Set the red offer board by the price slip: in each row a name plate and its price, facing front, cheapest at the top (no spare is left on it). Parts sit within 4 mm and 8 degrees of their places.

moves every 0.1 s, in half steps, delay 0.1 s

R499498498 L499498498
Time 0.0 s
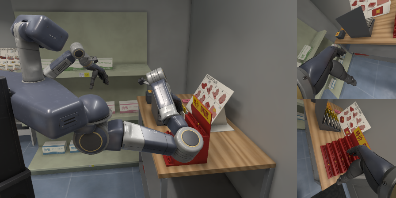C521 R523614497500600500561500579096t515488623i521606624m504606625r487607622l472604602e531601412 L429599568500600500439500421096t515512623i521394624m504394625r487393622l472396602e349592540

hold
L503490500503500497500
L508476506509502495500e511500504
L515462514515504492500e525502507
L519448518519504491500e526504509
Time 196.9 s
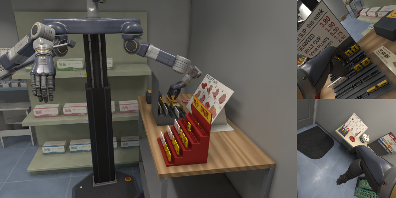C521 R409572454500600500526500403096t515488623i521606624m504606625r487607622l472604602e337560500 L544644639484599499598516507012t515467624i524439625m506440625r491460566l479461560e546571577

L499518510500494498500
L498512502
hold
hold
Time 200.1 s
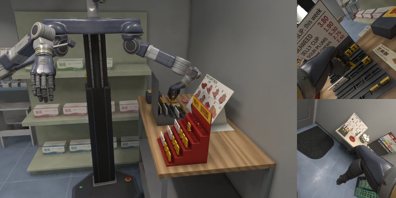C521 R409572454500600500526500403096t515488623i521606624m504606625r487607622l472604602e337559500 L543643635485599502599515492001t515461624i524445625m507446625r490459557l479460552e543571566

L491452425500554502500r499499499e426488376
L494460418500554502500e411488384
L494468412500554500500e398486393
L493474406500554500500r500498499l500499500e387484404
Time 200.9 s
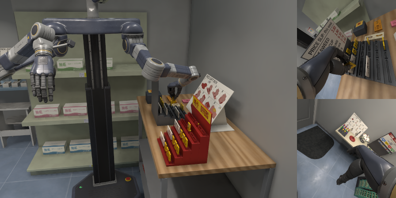C521 R409572454500600500526500403096t515488623i521606624m504606625r487607622l472604602e337559500 L542628596491599513560515422001t515461624i524445625m507446625r490457556l478458551e502564521

L500486394500554502500e386484478
L502486393498554502500e397486490
L502484393498554502500e405484497
L504482393500554502500e416488504
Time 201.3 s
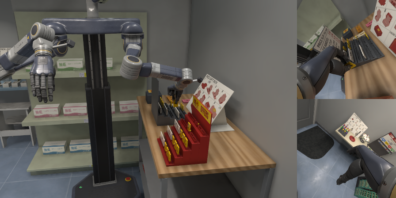C521 R409572454500600500526500403096t515488623i521606624m504606625r487607622l472604602e337560500 L542624569496599515518515403001t515461624i524445625m507446625r490457556l478458551e472560516

L506482395500556502500e428492509
L509484399500554502500e437492510
L511482399498554500500e451488509
L511482401498554500500e457492510
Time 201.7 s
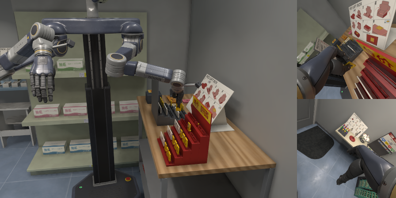C521 R409572454500600500526500403096t515488623i521606624m504606625r487607622l472604602e337560500 L543620546501599516477516404001t515461624i524445625m507446625r490457556l478458551e458557518

L513482402498556500500e465492509
L515484406498556500500e471494509
L516484410498554500500t502489496e478492506
L517490418498554500500e482494506
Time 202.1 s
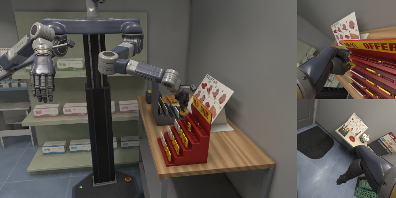C521 R409572454500600500526500403096t515488623i521606624m504606625r487607622l472604602e337560500 L546617527507599514444515419001t515461624i524445625m507446625r490457556l478458551e452556519

L519496428496554500500e488492503
L521506440496554500500e490494503
L520518454496554500500e492496503
L519530470496550500500e500498500
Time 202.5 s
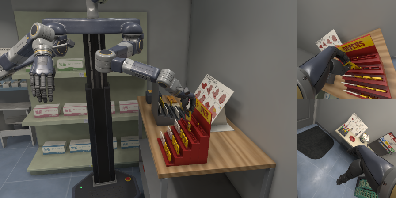C521 R409572454500600500526500403096t515488623i521606624m504606625r487607622l472604602e337560500 L550616510511599509416514448001t516461624i524445625m507446625r490457556l478458551e449554520

L519536486498544500500e504494498
L516538497498536500500
L512536501498526502500
L506532503498514502500
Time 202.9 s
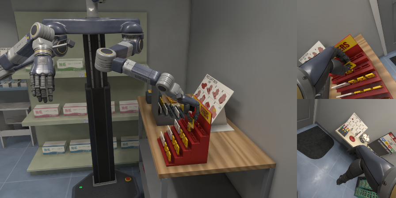C521 R409572454500600500526500403096t515488623i521606624m504606625r487607622l472604602e337559500 L554623504512599503403513479001t516461624i524445625m507446625r490457556l478458551e450553520

L502524504
L500514504
hold
hold
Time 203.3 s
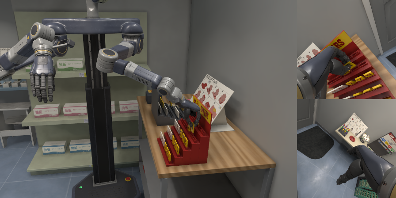C521 R409572454500600500526500403096t515488623i521606624m504606625r487607622l472604602e337559500 L555629504511599502402512485001t516461624i524445625m507446625r490457556l478458551e452554519

hold
L500506504504504504500
L500514502509506505500
L500518502507504505500
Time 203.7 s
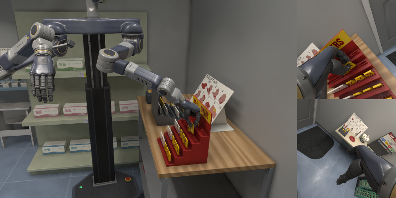C521 R409572454500600500526500403096t515488623i521606624m504606625r487607622l472604602e337559500 L554630505510599504401510487001t516461624i524445625m507446625r490457556l478458551e452554519

L502518504
L500520502
L500520502e502514502
L500514504e504508500
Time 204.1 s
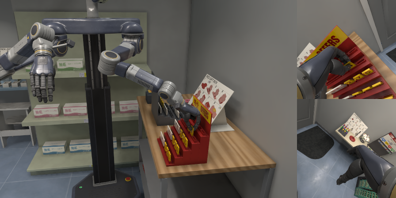C521 R409572454500600500526500403096t515488623i521606624m504606625r487607622l472604602e337559500 L554634504508599506401509488001t516461624i524445625m507446625r490457556l478458551e454556519

Le504504500
hold
hold
hold
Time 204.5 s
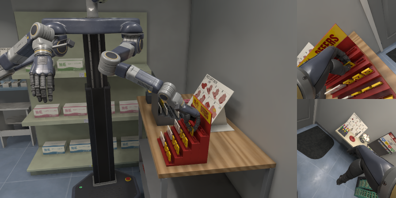C521 R409572454500600500526500403096t515488623i521606624m504606625r487607622l472604602e337559500 L555635505508599506401509488000t516461624i524445625m507446625r490457556l478458551e454557519

hold
Lt501495498i499503499m500503498
L500500502t500499500i500501500m500501500
Lt500501500i500498500m500498500
L500498502t500502500i500497500m500497500
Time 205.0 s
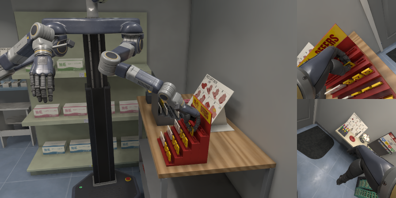C521 R409572454500600500526500403096t515488623i521606624m504606625r487607622l472604602e337559500 L555635505508599506401509488002t515462624i524445625m507445625r490457556l478458551e454557519

Lt500503500i500496500m500496500
L500494504t500503500
L497482506498496500500i500498500m500497500r500502504l501502502
L489468511498492500500t500502500l500501503
